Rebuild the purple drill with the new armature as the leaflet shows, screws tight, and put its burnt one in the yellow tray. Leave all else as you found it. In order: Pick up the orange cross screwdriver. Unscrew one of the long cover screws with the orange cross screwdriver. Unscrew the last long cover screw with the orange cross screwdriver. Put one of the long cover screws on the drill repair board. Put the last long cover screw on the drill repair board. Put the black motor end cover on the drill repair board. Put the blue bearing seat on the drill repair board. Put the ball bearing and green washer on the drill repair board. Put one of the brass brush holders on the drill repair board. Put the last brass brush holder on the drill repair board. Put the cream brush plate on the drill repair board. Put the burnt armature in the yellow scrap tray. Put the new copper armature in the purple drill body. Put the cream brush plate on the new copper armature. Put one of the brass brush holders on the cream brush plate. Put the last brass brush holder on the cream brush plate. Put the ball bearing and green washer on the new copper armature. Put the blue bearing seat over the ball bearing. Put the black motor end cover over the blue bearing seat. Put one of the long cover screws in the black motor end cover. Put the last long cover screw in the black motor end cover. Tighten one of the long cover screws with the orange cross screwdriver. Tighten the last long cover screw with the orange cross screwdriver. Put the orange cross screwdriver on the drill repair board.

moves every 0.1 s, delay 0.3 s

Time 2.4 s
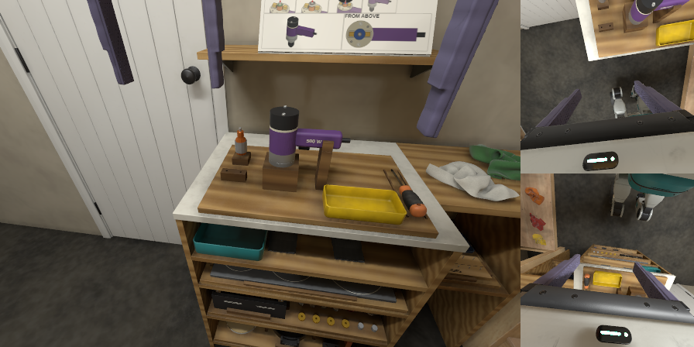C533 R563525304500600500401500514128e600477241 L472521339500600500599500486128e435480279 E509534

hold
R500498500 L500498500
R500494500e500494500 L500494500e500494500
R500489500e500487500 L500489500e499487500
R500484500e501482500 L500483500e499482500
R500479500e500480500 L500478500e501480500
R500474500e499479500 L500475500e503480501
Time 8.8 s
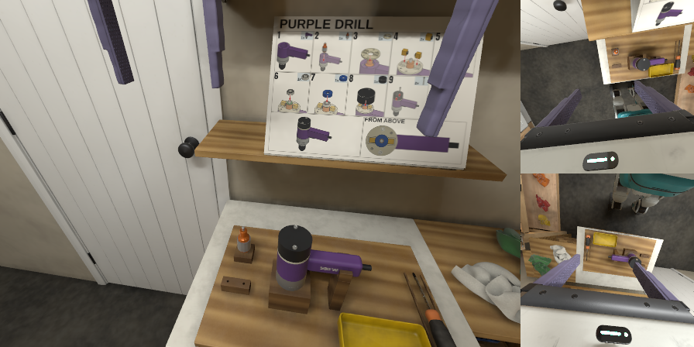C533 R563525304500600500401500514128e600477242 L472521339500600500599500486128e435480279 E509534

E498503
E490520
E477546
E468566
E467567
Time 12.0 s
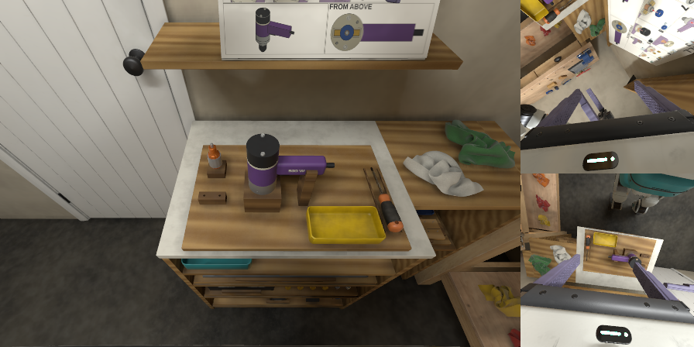C551 R551518315500600500400500499128e596471259 L513507342596518520485475596128e401488270 E500552

L482532510459478485500e483515494
L482539504461480488500e485513494
L483541499465483491500e488511494
L485540494469486493500e490509494
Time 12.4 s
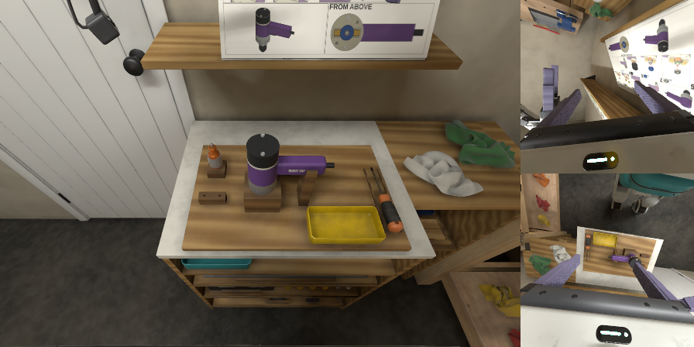C551 R551518315500600500400500499128e596471259 L506517348588513547453546575128e393495267 E500552

L488536490473488495500e492506495
L491531489478491497500e494504496
L493524490485493498500e497502497
L496515493491496500500e498501498
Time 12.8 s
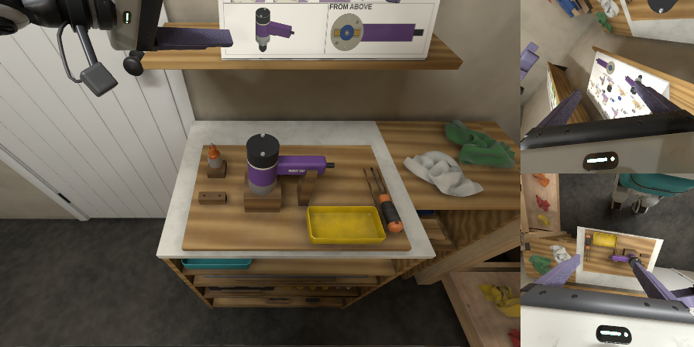C551 R551518315500600500400500499128e596471259 L499534346578528556448580532128e387500265 E500552

L499506497496498500500e500500499
Le501498500
Le501498500
Le500499500
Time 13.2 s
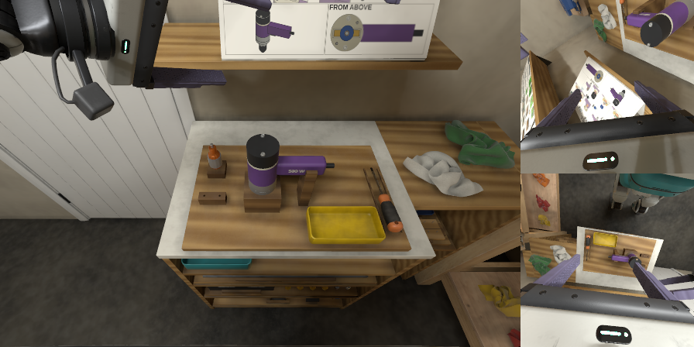C551 R551518315500600500400500499128e597471259 L497541343574535557449585514128e386501264 E500552

L500500500e500500500
Le500500500
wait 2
L499502501497498500500
L497505502493495499500
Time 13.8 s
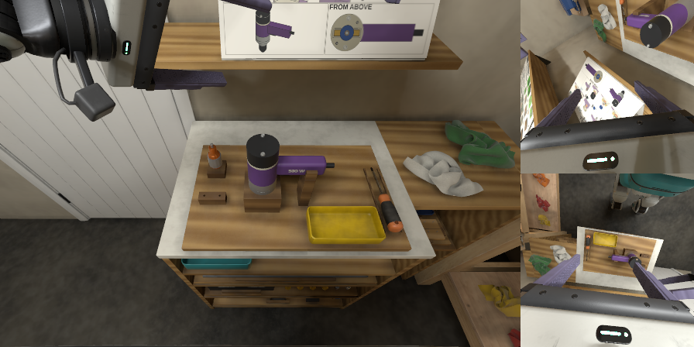C551 R551518315500600500400500499128e596471259 L497541343574535557449585514128e386501264 E500552

L495509503490492499500e500504504
L493513502486489499500e500506505
L490517500481486499500e501505505
L489521496478483499500e502504506
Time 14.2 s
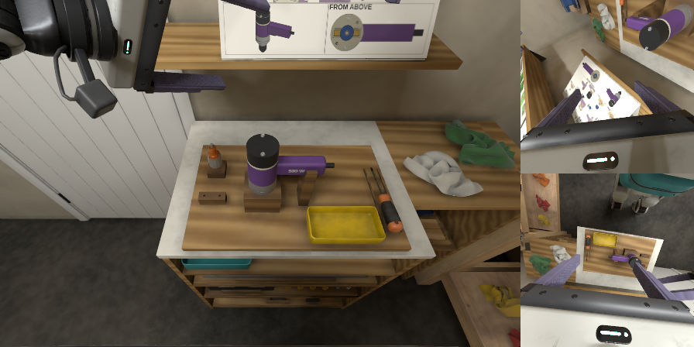C551 R551518315500600500400500499128e596471259 L496544344571540558449586503128e387501265 E500552

L487524490476481500500e502504507
L484526483474480501500e502505507
L481526476472479502500e502506508
L479526469472479503500e503506508
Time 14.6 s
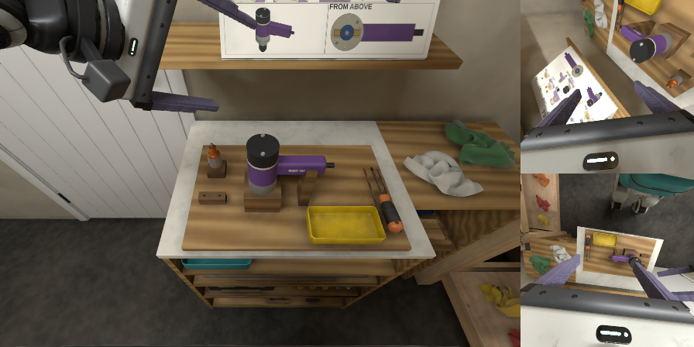C551 R551518315500600500400500499128e596471259 L491553342556559558455581462128e387503267 E500552

L478524463472480505500e503506508
L476521458473481507500e504506508
L475516455475482509500e504506508
L474511454477484511500e503506508
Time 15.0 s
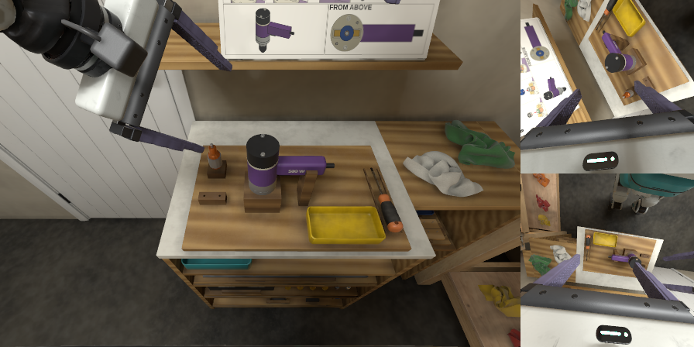C551 R551519315500600500400500499128e596471259 L482564328537583542472553420128e388506270 E500552

L474506456480486511500e503506507
L476502461483488511500e503505507
L478499467486491510500e503505506
L481498474489493509500e502503504
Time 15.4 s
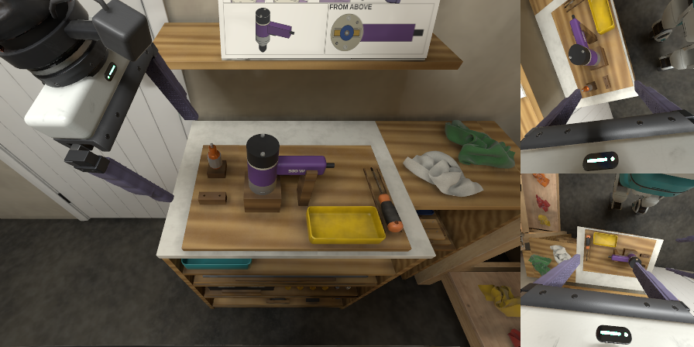C551 R551518315500600500400500499128e596471259 L471569308516597518490519402128e389509273 E500552

L485498481492495507500e502502503
L491498488495498505500e502501503
L496499495e502500502
Le501500501
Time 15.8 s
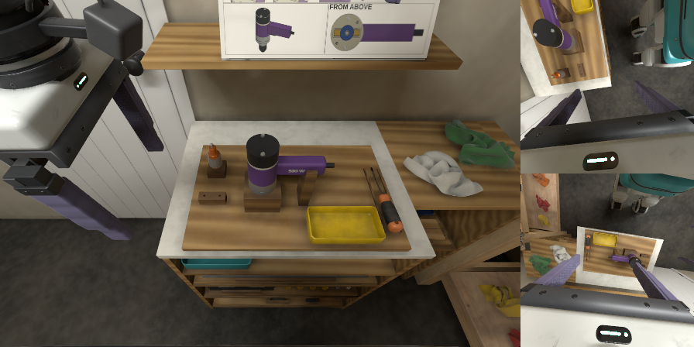C551 R551518315500600500400500499128e596471259 L462568295502600502500502400128e389511274 E500552

L500500500
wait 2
R500501500
R498504502500501502500
R495510505499502505500
R493518509498502509500
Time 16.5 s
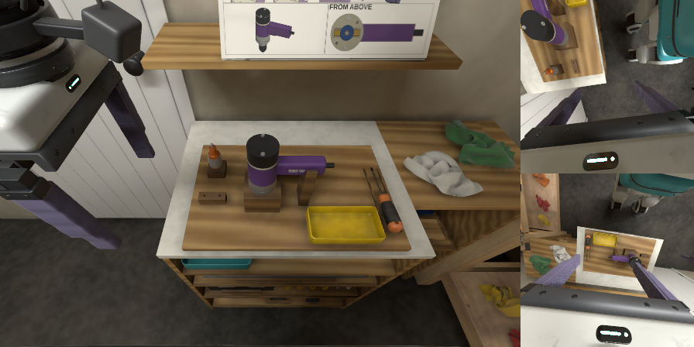C551 R551518315500600500400500499128e596471259 L461568294500600500500500400128e389511275 E500552

R490524511498504512500
R486529512497506515500e522521513
R483532513496508518500e526527515
R481534514495511521500e529532513
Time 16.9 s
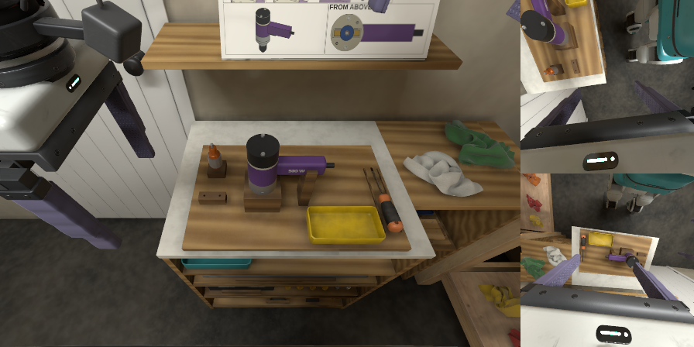C551 R548524318490599498401490502128e601475262 L461568294500600500500500400128e390511275 E500552

R480535514494514524500e531537511
R480535513492517525500e533541507
R481533513490521527500e533545503
R484531515489524528500e534549496
